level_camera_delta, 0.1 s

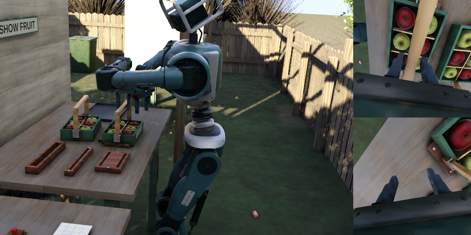R -154 597 1961, 0 100 0, -60 0 -80, 65. L -227 530 1770, 0 100 0, -99 0 12, 37. Base. Camera 685, 2 31 95, 100 -5 0

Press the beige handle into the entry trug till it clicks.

R502476511500500500508 L501468499500500500524 B500500500
